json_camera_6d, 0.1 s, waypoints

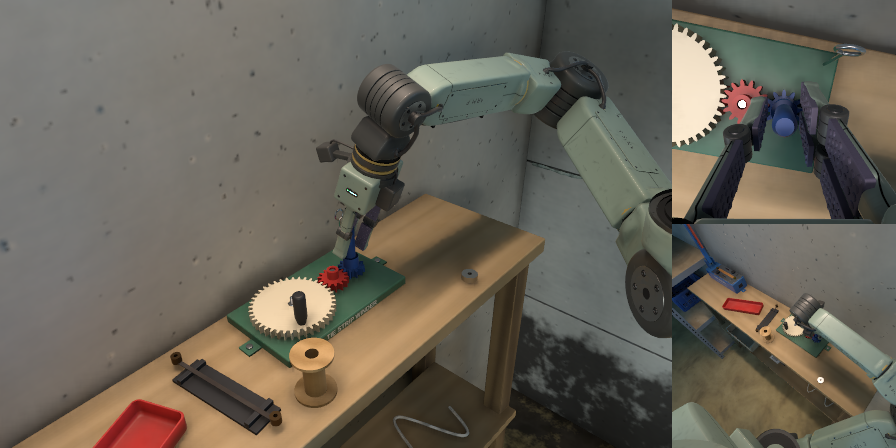R 20 25 865, -21 71 67, 56 -47 68, 27. Camera 552, -6 -85 -53
{"arm": {"position": [0.020, 0.025, 0.865], "rotation": [-0.800, -0.518, 0.303, 0.562, -0.472, 0.679], "gripper": 0.027}}

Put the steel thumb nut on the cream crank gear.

{"arm": {"position": [0.020, 0.025, 0.865], "rotation": [-0.804, -0.511, 0.303, 0.557, -0.470, 0.685], "gripper": 0.036}}
